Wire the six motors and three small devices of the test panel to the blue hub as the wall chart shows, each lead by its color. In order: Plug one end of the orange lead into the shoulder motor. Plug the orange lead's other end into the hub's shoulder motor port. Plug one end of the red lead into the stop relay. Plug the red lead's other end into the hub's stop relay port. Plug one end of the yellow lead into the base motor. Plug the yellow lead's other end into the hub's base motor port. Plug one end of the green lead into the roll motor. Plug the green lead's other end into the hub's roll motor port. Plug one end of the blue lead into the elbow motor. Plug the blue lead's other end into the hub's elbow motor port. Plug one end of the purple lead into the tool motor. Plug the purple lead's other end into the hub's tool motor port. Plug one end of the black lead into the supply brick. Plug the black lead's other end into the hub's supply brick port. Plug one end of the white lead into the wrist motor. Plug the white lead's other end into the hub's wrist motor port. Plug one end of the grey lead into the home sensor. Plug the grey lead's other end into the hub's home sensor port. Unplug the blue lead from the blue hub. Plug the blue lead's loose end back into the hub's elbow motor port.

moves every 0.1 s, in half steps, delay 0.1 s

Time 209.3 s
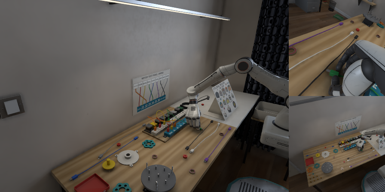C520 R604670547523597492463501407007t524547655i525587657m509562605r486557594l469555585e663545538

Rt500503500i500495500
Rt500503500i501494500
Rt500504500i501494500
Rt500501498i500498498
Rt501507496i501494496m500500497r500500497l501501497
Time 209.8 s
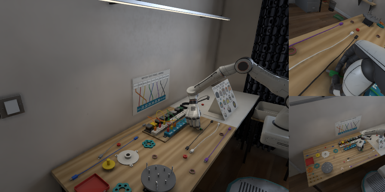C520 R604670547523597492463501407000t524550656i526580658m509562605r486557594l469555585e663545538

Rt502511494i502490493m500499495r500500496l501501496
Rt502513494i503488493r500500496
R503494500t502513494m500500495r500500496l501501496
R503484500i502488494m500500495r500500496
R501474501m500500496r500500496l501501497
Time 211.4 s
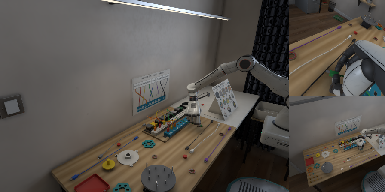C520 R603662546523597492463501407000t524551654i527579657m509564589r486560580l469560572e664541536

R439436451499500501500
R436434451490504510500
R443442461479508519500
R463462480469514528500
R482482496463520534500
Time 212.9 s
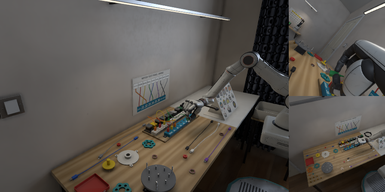C520 R574640532436566461450426456000t524551654i527579657m509564589r485561579l469560572e671535539

R486494494516548518500t503513494
R486494494521546515500
R486492494527544513500
R484494496533542510500
R483492494538540507500
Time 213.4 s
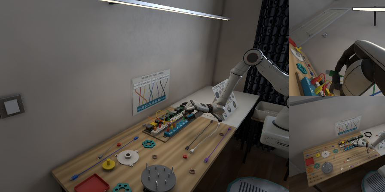C520 R568638533417556502447422467000t525551654i527579657m509564589r485561579l469560572e669530528

R483492494541540504500
R484492493542540500500
R484492493542538497500
R483492494542538497500
R482492496541538495500
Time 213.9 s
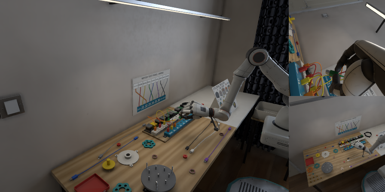C520 R563635534425544549436434462000t525551654i527579657m509564589r485561579l469560572e663527511

R482492493541540493500
R483492494538542493500
R486496500534546491500
R487496507528548489500
R490496510524552487500
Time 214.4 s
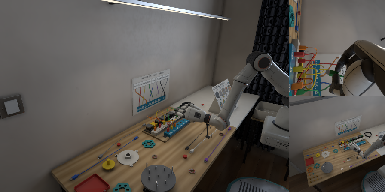C520 R559632535453524585419450469000t525551654i527579657m509564589r485561579l469560572e656533493

R492498514518554487500
R494500517508556486500
R494498520500558486500
R494498520491556486500
R496498521484554487500
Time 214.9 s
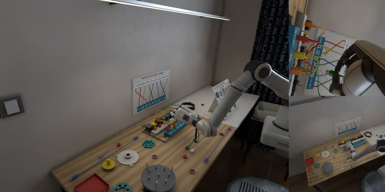C520 R558631539496516599407462503000t525551654i527579657m509564589r485561579l469560572e649543482

R496498521476550490500
R497498523469546492500
R503504531463540492500
R514512542463534492500
R539532558475520495500
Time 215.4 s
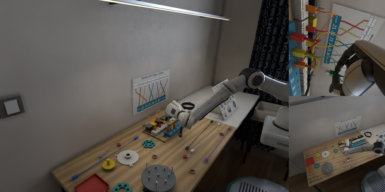C520 R559632544544533584417478552000t525551654i527579657m509564589r485561579l469560572e644553484

R556550569489506500500
R554560559
R537558539
R521548521
R513532513
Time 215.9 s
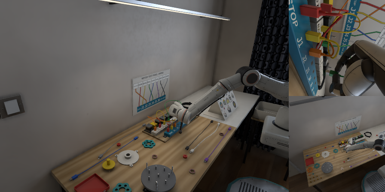C520 R571646559555544571424490564000t525551654i527579657m509564589r485561579l469560572e644553493

R507514504t504513494
hold
R503498500
hold
hold
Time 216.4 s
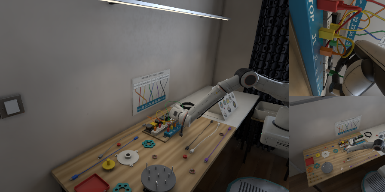C520 R572651561554544572424490564000t526551654i527579657m509564589r485561579l469560572e643555494

hold
hold
hold
R501496501
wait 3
R503504500496502493500
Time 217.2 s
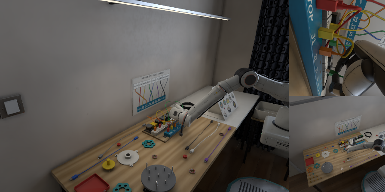C520 R572651561554544572424490564000t526551654i527579656m509564589r485561579l469560572e643555494

R503510500493502484500
R503512500493502484500
R503512500494500489500
R503510500
R503508500
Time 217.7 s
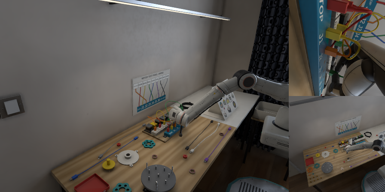C520 R572654561560541569424501565000t526551655i527579657m509564589r485561579l469560572e642558495

R503504500
R503504500
hold
R503502500
R503502500
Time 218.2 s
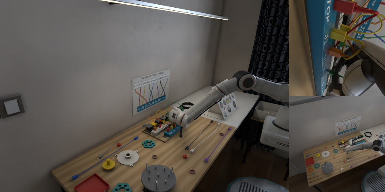C520 R572655561560541569424501565000t526551654i527579657m509564589r485561579l469560572e641559495

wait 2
R503502500
hold
R503504500
hold
R503504500
hold
R503506500
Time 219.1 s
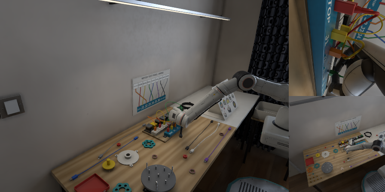C520 R572656561559542569424501565000t526551654i527579657m509564589r485561579l469560572e641559495

hold
hold
hold
hold
R504500501t501507497i501494497
R504496501t499500500i500499500
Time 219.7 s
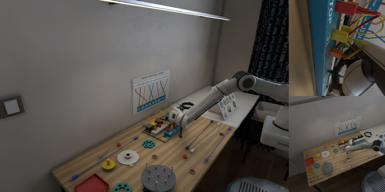C520 R572656561559542569424501565000t526551654i527579657m509564589r485561579l469560572e641560495

Rt500499500i500501500
R503494500500502500500t500498500i500502500
R504488499500502503500t500498500i500502500
R506480500499502507500t500497500i500503500
R509478503494502511500t500498500
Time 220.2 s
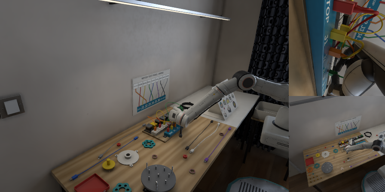C520 R572655561560543568425501566003t526549655i527581657m509564589r485561579l469560572e641558495

R510482507494502514500t500500499m500500501r500500501l500500501
R507488504t499501500i499502500m500499507r500499502l500499502
Rm500499508r500497509l501497507
R501498499499500501500m500500509r501498505l501495507
Rm500500508r501496506l501498507
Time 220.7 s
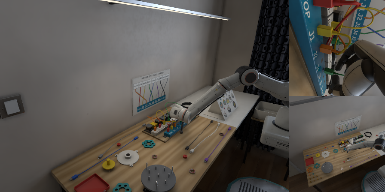C520 R573652561557549566425497566005t525548654i526585657m509563595r486559583l469558575e644552495

R504498501i499500500m500499507r500497505l500501504
Rt499503500i499497500m500499505r499499507l501500505
R504498504t499505500i500494500
R504498504
R506500503t500504500i501494499
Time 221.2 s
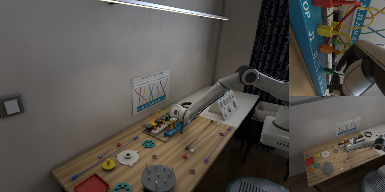C520 R574652561556550566425497566000t524550655i525583657m509561605r486556593l470555585e644552496

Rt500503500i501494499r500501500
R503502500t500503500i501495500
R500506500t500504500i500499500
R501510499t501503498i501496498l500500499
R503512500t501504497i501495497m500500498r500500498l500500498
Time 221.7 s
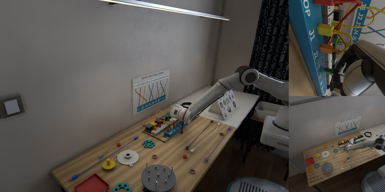C520 R574653562556550566425496566000t524554655i526576657m509561605r486557594l470555585e644552496

R504514499t501503498m500500497r500501497l501501497
R504518499m500500496r500501497l501501497
R506520497
R506522497r500500498
R506520497
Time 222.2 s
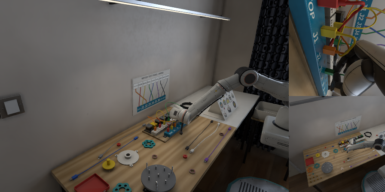C520 R573655562556550566425496566000t524555654i527576656m509562601r486558590l470556582e643554496

R506524497
hold
hold
R507512499t501502499i500497499
R507502499t501496500i500504500m499500502r500500502l500499501
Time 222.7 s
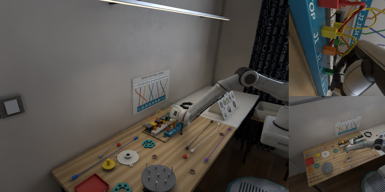C520 R573655562556550566425495566000t524555654i526576656m509562601r486558589l470556581e643554496

R504498496t501489502i499511500m499500503r500500503l500500502
R500494492t500487503i498513500m500500503r500500503l500500503
R489484480t500491500i498512500m500500503r500500503
R476472468503500500500i499505500l501499502
R462460451506496506500i500501500
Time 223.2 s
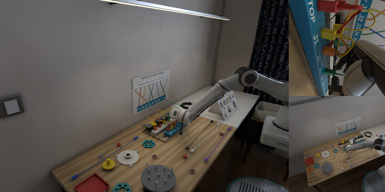C520 R572654559556550566425497566011t524543656i525590656m509562605r486557593l469556584e643553495

R457456444511488514500
R467460454517478525500
R483470469520468534500
R490476479516462538500
R491478480507460541500
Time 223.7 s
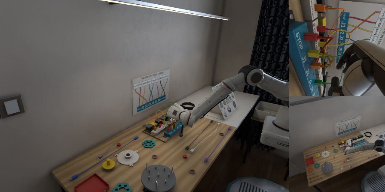C520 R562644548537549579419476553013t524542654i525591656m509562606r486557594l470555585e646548487

R490478482497462540500
R491476483492460540500
R496472493483462540500
R499470501476466538500
R501468510471468536500
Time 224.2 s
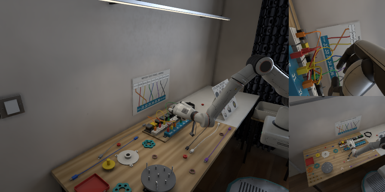C520 R556638543487556582420445524013t524542654i525591656m509562606r486557594l470555585e655533489

R503466511466470534500
R504466513462472533500
R503466514459472530500
R502466516458474529500
R502464516458476526500
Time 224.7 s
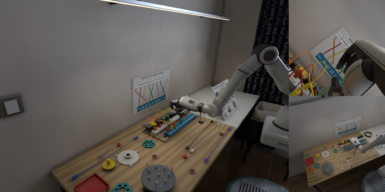C520 R553630544451566557432430523013t524542654i525591656m509562606r486557594l470555585e666522500

R501464513456476521500
R503464514455476517500
R502466516455476514500
R500464514456478513500
R500464514458478509500
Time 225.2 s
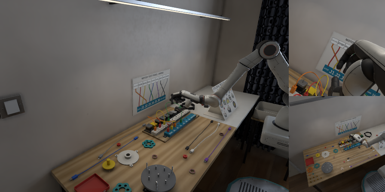C520 R551620545428568512440430538013t524542654i525591656m509562606r486557594l470555585e675517510

R501464513462478504500
R500462514463480500500
R499462513465482496500
R499462513467482493500
R499464513472482489500
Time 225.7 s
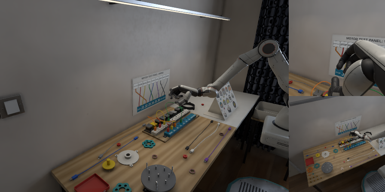C520 R550612545427564477434442548013t524542654i525591656m509562606r486557594l470555585e680515517

R499462513476486487500
R499462513479490485500
R499462510482492482500
R497462511486494480500
R496464513489498477500
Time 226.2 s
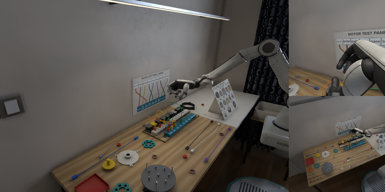C520 R549602547441563450421466551013t524542654i525591656m509562606r486557594l470555585e683515520

R496468516491502477500
R493476518494506477500
R490484521496508476500
R486490526497512477500
R486496528500514480500
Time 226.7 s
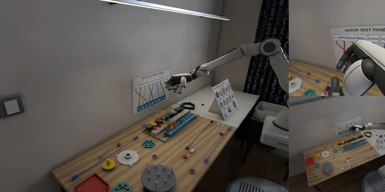C520 R547596551454570445417488554013t524542654i525591656m509562606r486557594l470555585e684514520

R489496526500514483500
R492496520501514487500
R494496514503512491500
R499498507504508496500
R501498504
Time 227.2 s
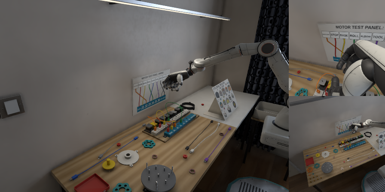C520 R544595557458576450423500564013t524542654i525591656m509562606r486557594l470555585e681515520

hold
R503498500500500500500
hold
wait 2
B500503500
B500509500
